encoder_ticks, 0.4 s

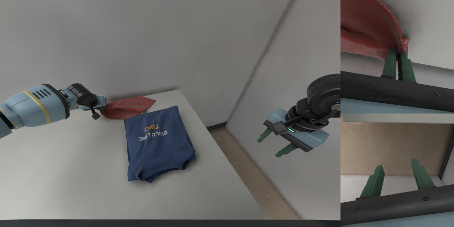R joints 118 74 -86 128 -86 94 -69, 387 -334 964, 0 1 -100, 84 53 0, 50. L joints 108 47 -97 73 63 -54 53, 690 403 847, 50 14 -86, -28 96 0, 6. Torso joints 410. Base. Head 0 46. Camera 192 0 1318, 70 0 -72, 0 -100 0
3392,2893,1067,3502,1070,3115,1267,50,3273,2588,947,2876,2768,1430,2650,6,410,0,0,2048,2049,2568

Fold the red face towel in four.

3393,2893,1068,3502,1071,3116,1267,50,3282,2650,929,2896,2780,1448,2643,7,410,0,0,2048,2049,2569
